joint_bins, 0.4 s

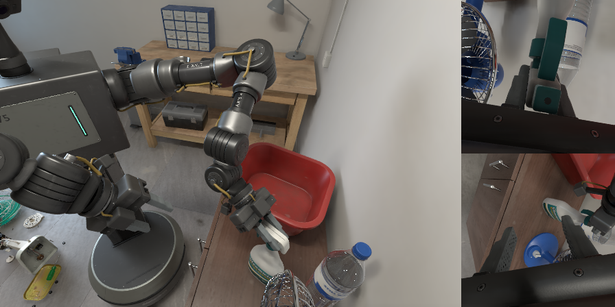R joints 127 -5 -119 96 -22 18 -149, 475 165 327, 6 54 -84, 5 84 54, 60. L joints -66 132 47 117 -47 -55 162, 636 397 248, 83 25 -50, -28 96 0, 24. Torso joints 757. Camera 776 166 767, -61 39 -69, 53 85 1

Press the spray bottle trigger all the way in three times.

110 128 139 121 147 97 127 74 158 126 133 135 102 153 139 0 128
